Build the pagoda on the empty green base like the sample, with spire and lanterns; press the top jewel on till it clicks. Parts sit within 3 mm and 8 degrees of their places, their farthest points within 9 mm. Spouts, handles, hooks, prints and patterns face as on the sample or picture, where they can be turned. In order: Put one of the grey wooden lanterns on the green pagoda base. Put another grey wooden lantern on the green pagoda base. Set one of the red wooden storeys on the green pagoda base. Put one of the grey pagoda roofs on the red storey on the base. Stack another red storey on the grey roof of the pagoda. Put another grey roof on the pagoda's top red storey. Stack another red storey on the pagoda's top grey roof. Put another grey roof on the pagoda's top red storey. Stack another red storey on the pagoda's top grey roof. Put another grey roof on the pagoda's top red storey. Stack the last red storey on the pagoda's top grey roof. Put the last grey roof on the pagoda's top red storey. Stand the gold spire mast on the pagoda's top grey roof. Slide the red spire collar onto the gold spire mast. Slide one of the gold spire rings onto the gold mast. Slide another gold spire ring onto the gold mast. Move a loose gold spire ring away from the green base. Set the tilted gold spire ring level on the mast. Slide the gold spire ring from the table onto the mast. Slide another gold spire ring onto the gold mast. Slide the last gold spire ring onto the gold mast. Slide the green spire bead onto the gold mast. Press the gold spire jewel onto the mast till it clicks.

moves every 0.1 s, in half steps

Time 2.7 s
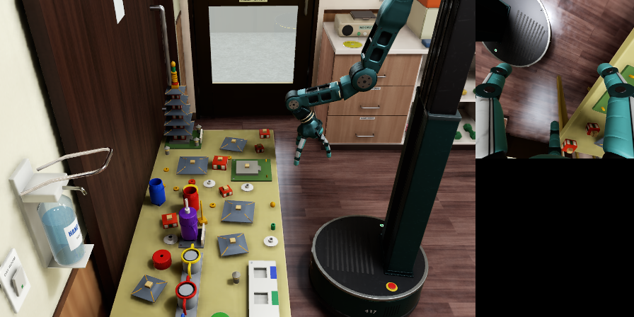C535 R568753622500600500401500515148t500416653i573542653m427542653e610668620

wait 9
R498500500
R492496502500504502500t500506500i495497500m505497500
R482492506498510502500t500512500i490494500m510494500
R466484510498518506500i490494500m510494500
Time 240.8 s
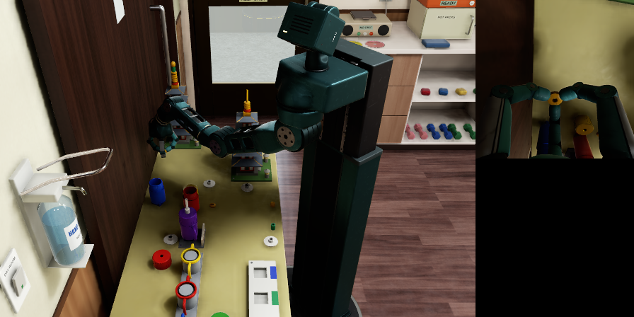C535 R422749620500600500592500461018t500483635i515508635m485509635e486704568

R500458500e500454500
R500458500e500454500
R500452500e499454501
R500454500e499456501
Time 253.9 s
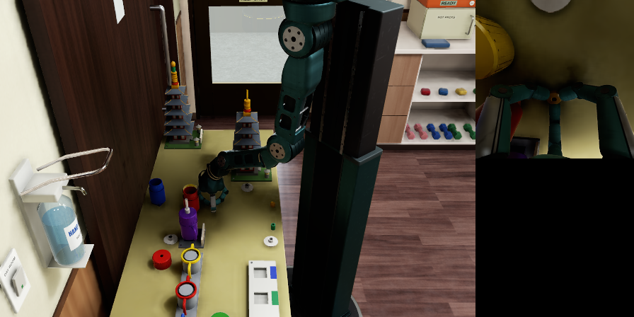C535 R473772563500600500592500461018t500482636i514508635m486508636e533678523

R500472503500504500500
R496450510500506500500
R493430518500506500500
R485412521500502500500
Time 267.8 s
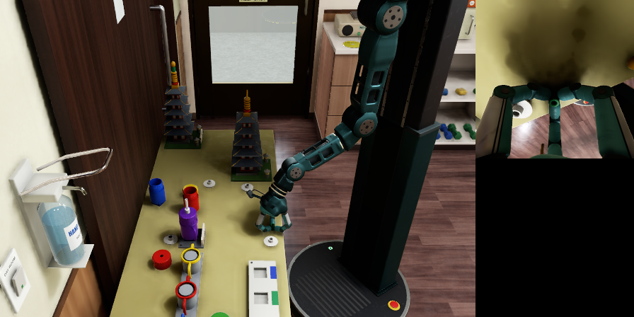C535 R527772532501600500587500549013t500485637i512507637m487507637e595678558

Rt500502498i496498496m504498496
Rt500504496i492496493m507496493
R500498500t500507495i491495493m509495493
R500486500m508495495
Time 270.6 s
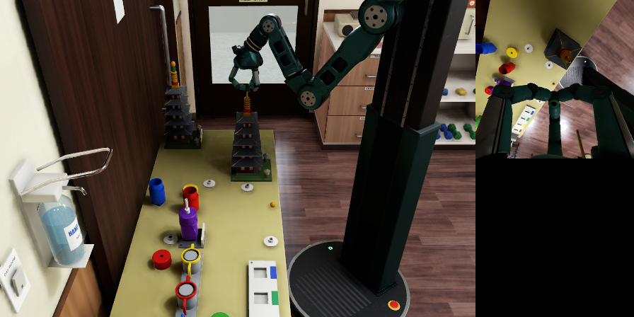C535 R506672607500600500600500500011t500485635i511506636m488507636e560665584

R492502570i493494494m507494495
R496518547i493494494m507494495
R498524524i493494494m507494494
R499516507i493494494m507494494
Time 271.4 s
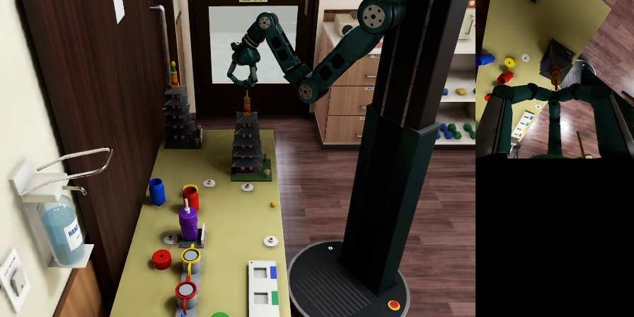C535 R505676618500600500600500499011t500485635i511506636m489507636e560664589

R504506501500500497500i493494494m507494494
R507512501500500494500i493494494m507494494
R504516501500500494500i493494494m507494494
R503518500i493494494m507494494
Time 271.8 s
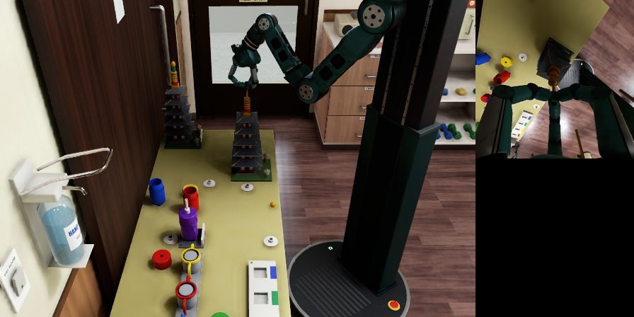C535 R506678619503600500600497499011t500485635i511506636m489507636e561664588

R503516500501500498500i493494494m507494494
R502516501i493494494m507494494
R500522500i493493494m507494494
R500526500i493493494m507494494
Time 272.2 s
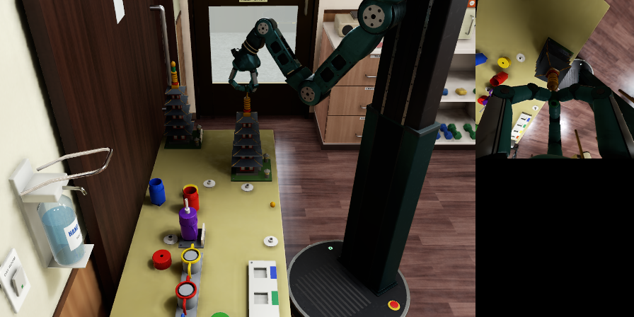C535 R506682619504600500600496499011t500485635i511506636m489507636e562665587

R500528500i493493494m507494494
R500526500i493493494m507494494
R501520498i493493494m507494494
R500512500i493493494m507493494
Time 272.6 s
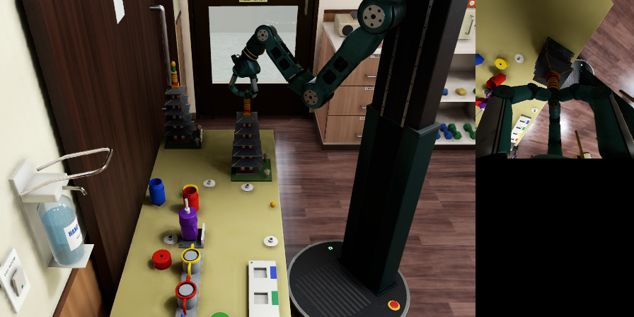C535 R506687619504600500600496499011t500485635i511506636m489507636e565667585

R500506500i493493494m507493494
Ri493493494m507493494
Ri493493494m506493494
Ri493493494m506493494
Ri493493494m506493494
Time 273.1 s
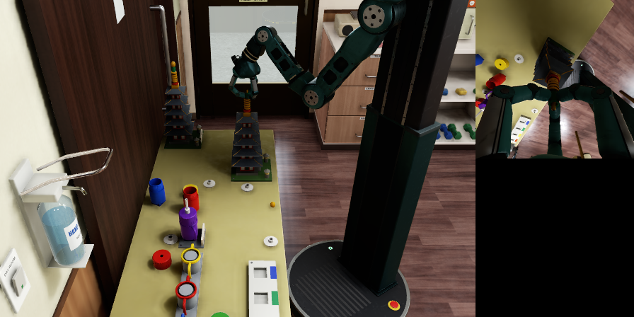C535 R506688619504600500600496499011t500485635i511506636m488507636e565667585

Rt500504498i495495495m505495496
R500500500t500501500i498498499m502498499
R500498500t500499500i501500500m499500500
Rt500498500i501501500
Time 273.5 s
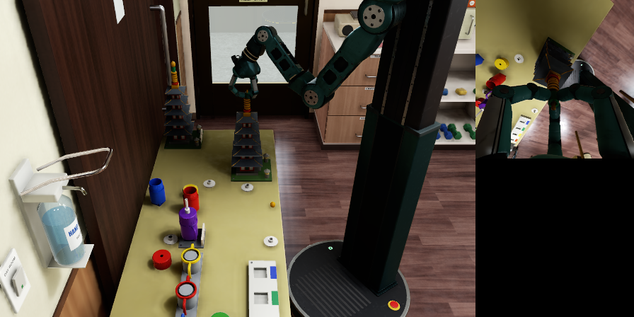C535 R506688619504600500600496499013t500484636i511507636m488507636e565667585

R500496500t500498500i502501500m498501500
R501484498t500498500i502501500m498501500
R500468497t500494500i506504500m494504500
R502456491t500495500i507504500
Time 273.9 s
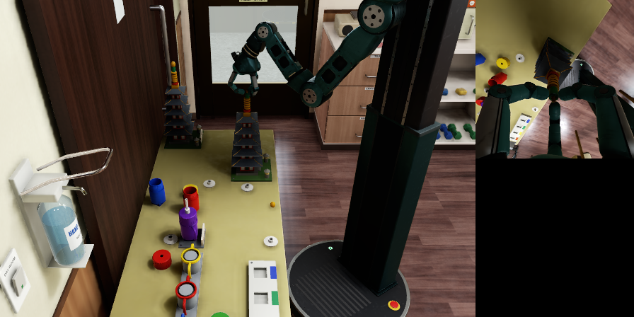C535 R506684619504600500600496499018t500481636i514508636m486508636e563666586

R507452482t500497500
R517464462499498502500
R525484440
R532518427500496500500
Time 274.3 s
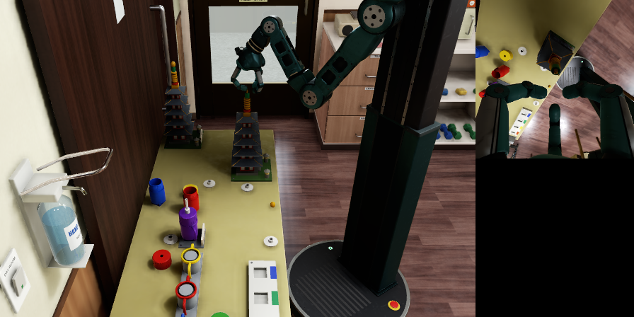C535 R511677609502600500600498500028t500478636i519511636m481511636e563667584

R531548424500494500500
R529572427500494500500t500500501
R525586434499494502500
R521594442499494502500
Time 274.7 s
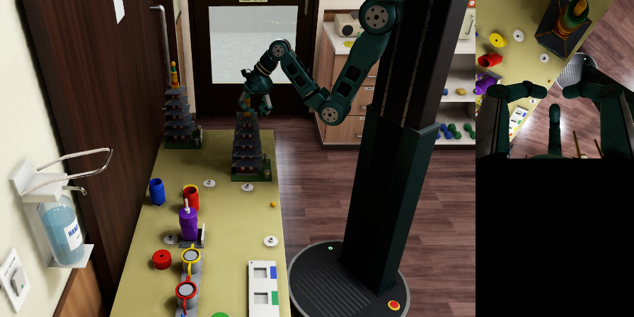C535 R516694594502600500600498505028t500478637i519511636m481511636e577675571

R520596446
R519600448500496500500
R519600448499494502500
R519600450500494503500
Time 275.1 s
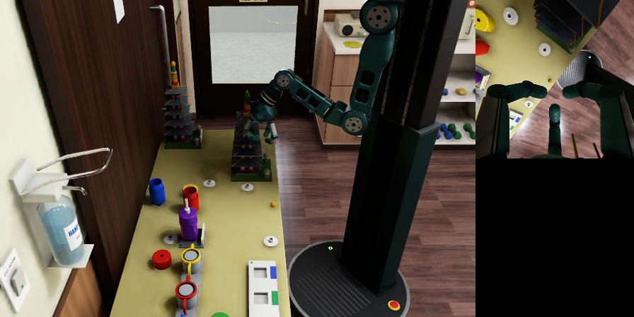C535 R521715582502600500600498508028t500478637i519511636m481511636e593678561

R521600452
R521600452499498502500
R519600453499496502500
R519600453
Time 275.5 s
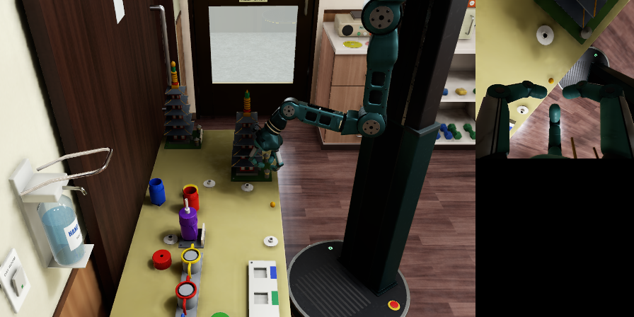C535 R525737572502600500599498511028t500478637i519511636m481511636e604678557

R519598453500498503500
R518594458
R516586463
R512564476499498502500
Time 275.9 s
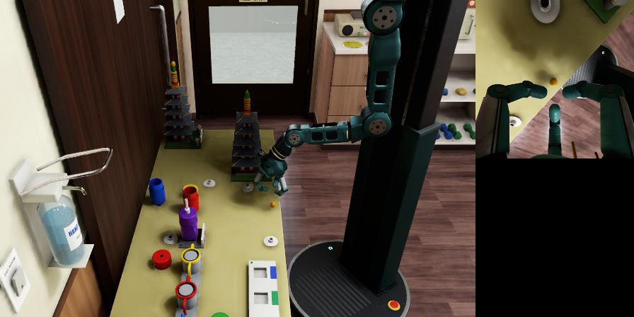C535 R528755564501600500599499511028t500478637i519511636m481511636e608678558

R505542488
R501520496
hold
hold
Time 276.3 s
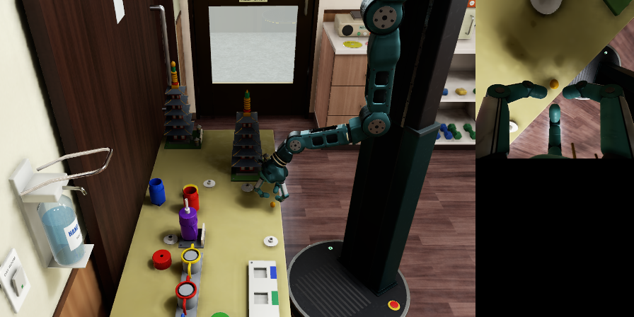C535 R529761563500600500599500512028t500478637i519511636m481511636e607678558

R498510499
R498522499502500501500
R498532499
R498536499
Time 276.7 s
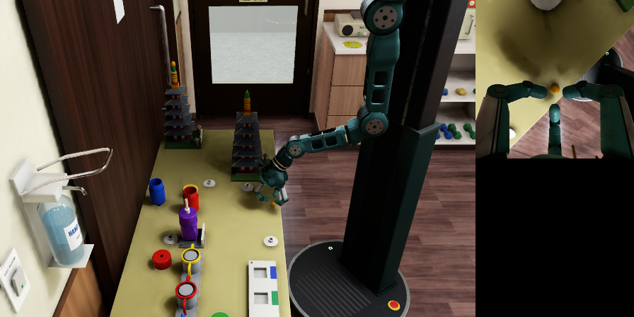C535 R529766562500600500599500512028t500478637i519511636m481511636e605678558

R500534500
R500526500t500503499i498499500m502499500
R500518500t500505499i496498500m504498500
R500514500t500505500
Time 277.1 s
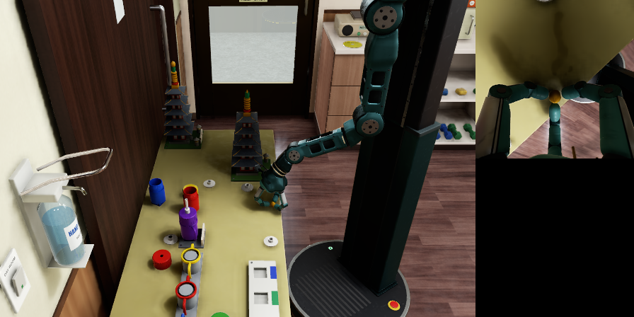C535 R529771562500600500599500512022t500481636i517510636m483510636e602678559

Rt500504500i496498500m504498500
R500502500t500503500i496498500m504498500
Rt500503500i496498500m504498500
Rt500501500i499500500m500500501
Rt500502498i496498497m504498497
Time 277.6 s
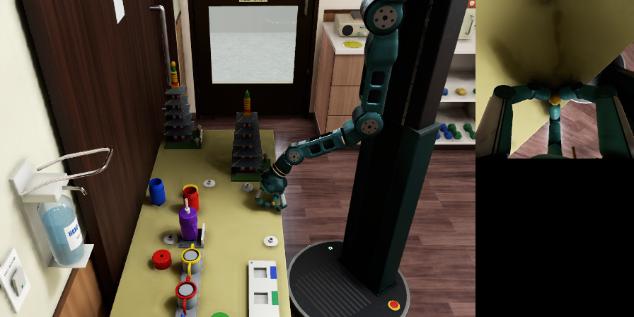C535 R529772562500600500599500512016t500484637i514508637m486508637e602678559

Rt500505495i491495493m509495493
Rt500508494i487493490m513493490
R500498500
R499486502i489494492m511494492
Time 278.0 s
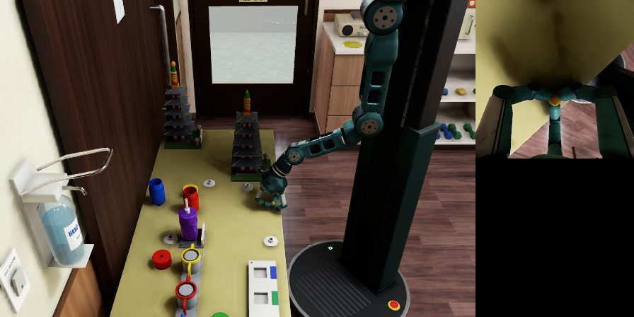C535 R529772562500600500599500512013t500485635i513508635m487507635e602678559

R499470504
R494448510500502500500
R489430519500504500500
R485416527500504500500
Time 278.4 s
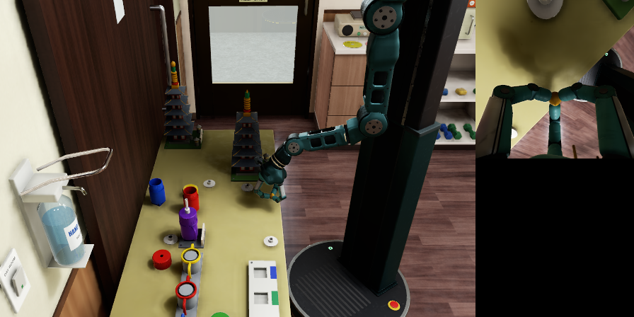C535 R528764564500600500599500512013t500485635i513508635m487507635e606678558

R485408532
R483402535500504500500
R480402535
R480404535498506499500
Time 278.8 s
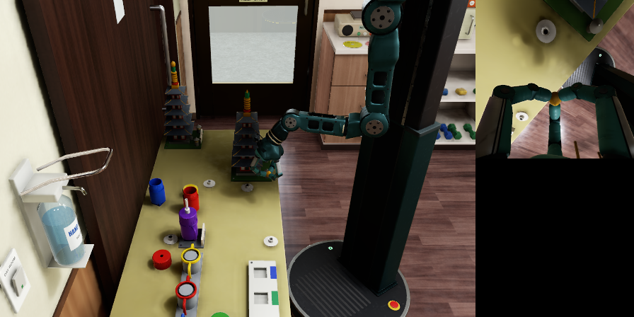C535 R524741572499600500600501509013t500485635i513508635m487507635e606678557

R479404537500506497500
R481404537501506498500
R481404537500506500500
R481404537500506500500
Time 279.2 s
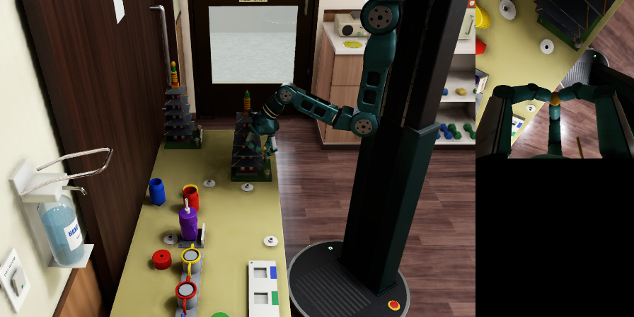C535 R520722579499600500600501504013t500485635i513508635m487507635e598678559

R480404538501508498500
R482406540500508497500
R482406540500508497500
R480406541500510500500
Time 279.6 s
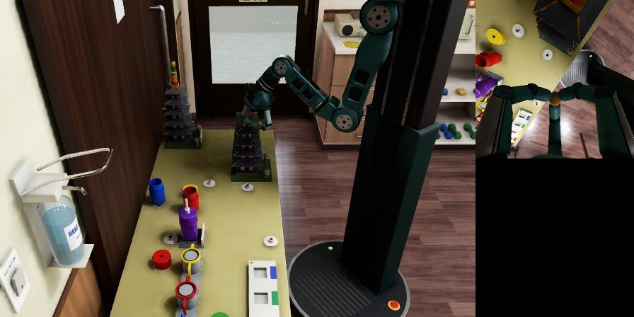C535 R516699588500600500600500498013t500485635i513508635m487507635e584677565

R479408545500510500500
R480410551498510499500
R479416555500510497500
R476430564501508498500
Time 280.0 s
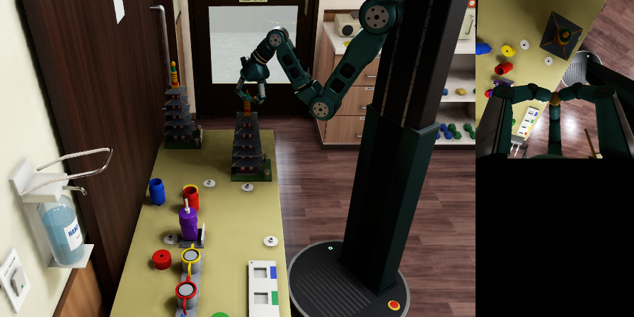C535 R511679599500600500600500490013t500485635i513508635m487507635e568671576

R474446570500506500500
R477474570500504500500
R480498562
R487516542500502500500
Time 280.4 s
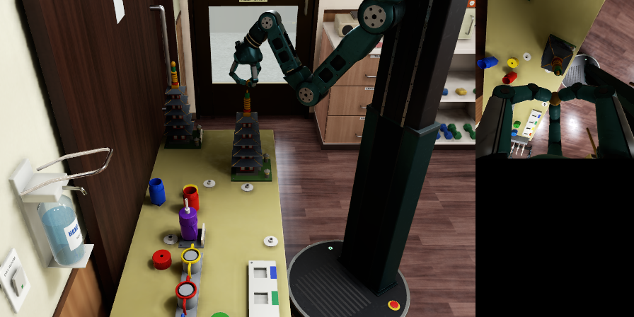C535 R506673614500600500599500487013t500485635i513508635m487507635e560664586

R494522522
R499516507
hold
hold
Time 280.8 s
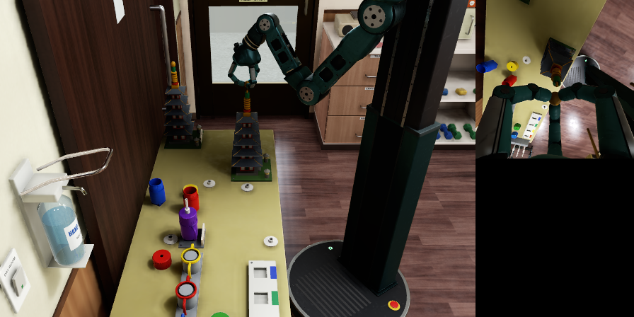C535 R506676617500600499599500486013t500485635i513508635m487507635e561665587

R500500500
R500502500t500509495i486491489m514491488
R500508506504500498500t500516489i478487479m522487478
R501512508505500497500t500520485i474484472m526484471
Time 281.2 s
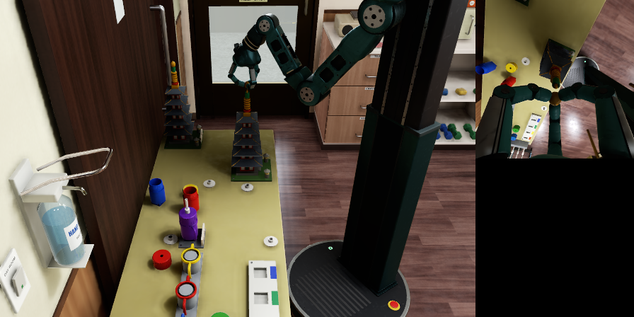C535 R506677618501600501599499486013t500486635i513508635m487507635e561665586

R501516508504500495500t500520484i473484471
R500518506
R500518503
R500516500
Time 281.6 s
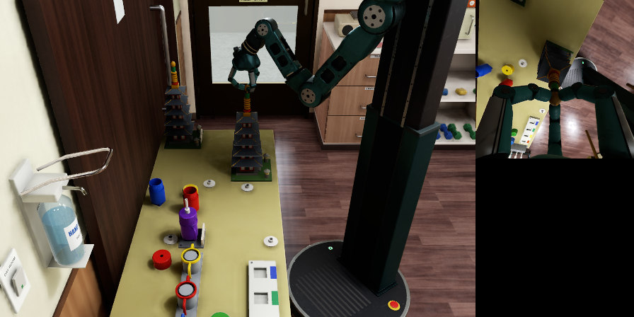C535 R506680619503600502599498486013t500486635i513508635m487507635e562666586

R500516500
R501520498
R501518498
R501522498
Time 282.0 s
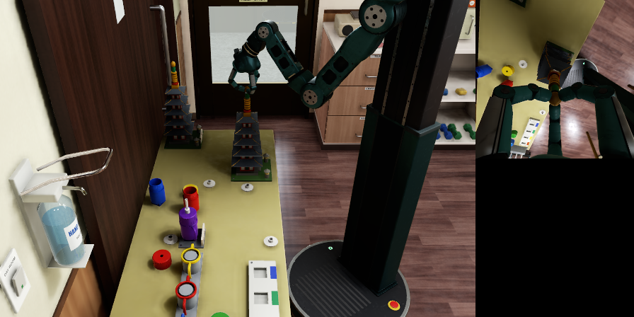C535 R506682619501600503599499486013t500486635i513508635m487507635e563666585

hold
R500522500
hold
hold
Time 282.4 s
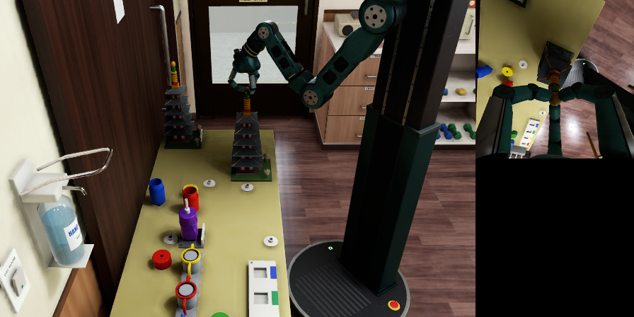C535 R506683619501600503599499486013t500486634i513508635m487507635e563667585

R501508498t500516488i478487480m522487480
R501500498t500506497i491495495m509495495
R497498500t500499500i499500500m501500500
R497498500t500498500i501500500m499500500
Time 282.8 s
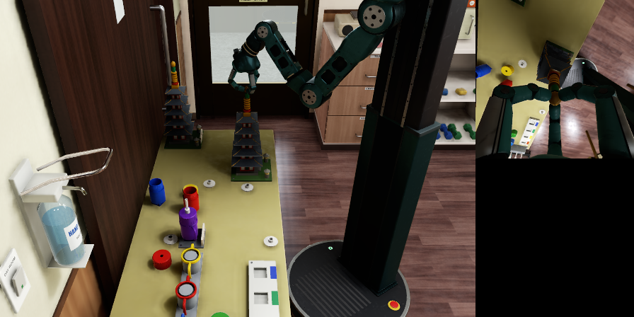C535 R506682619503600502599498486015t500485635i514508636m487508636e563666585

R501492498i502501500m498501500
R501482498t500498499i502501499m498501499
R500468500t500494500i505503500m495503500
R500458500i505503500m495503500
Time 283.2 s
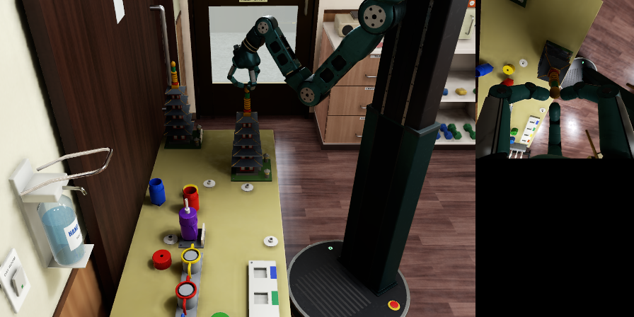C535 R506677619502600502599498486023t500480635i517510635m483510635e561665586

R500446500t500495501i504502501
R500442500t500498501m498501501
R500452500m499501501
R500468500
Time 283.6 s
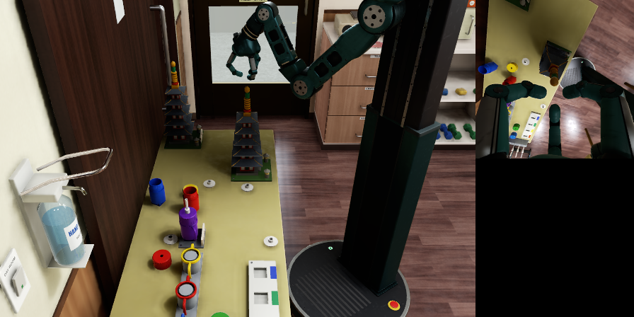C535 R506667619502600502599498486029t500477636i520511636m480511636e556660590

R500484500
hold
hold
R500500500
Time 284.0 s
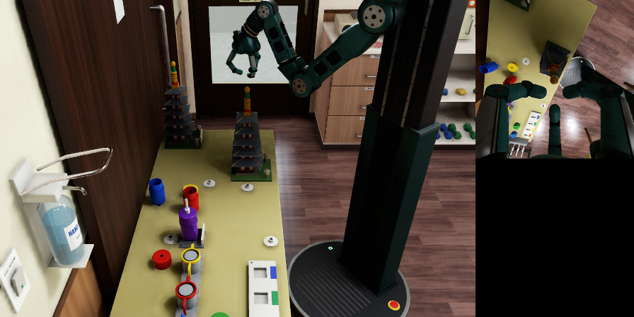C535 R506665619503600502599498486029t500477636i520511636m480511636e555659591

hold
hold
hold
hold
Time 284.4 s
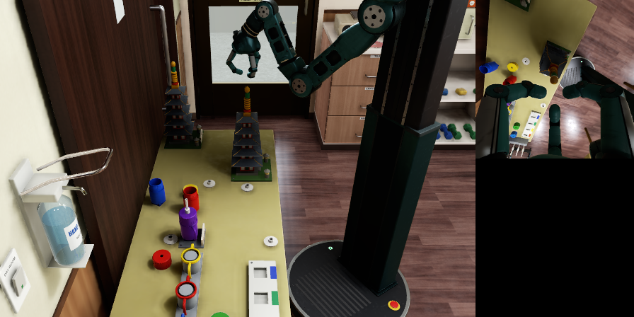C535 R506665619503600502599498486029t500477636i520511636m480511636e555659591

done
